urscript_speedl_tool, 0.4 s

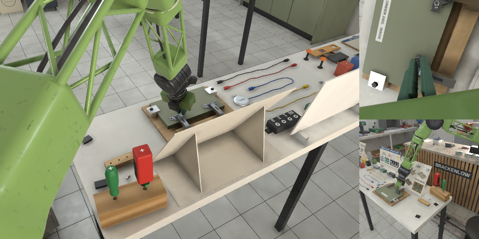R 35 730 873, 16 92 36, 88 3 -47, 8. Base. Camera 776, 2 66 75, 100 -3 0

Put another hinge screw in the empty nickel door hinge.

speedl(in_tool([-0.008, 0.000, 0.022, 0.01, 0.02, 0.00]), a=5)
rq_move(255)
set_base([0.000, 0.000, 0.000])
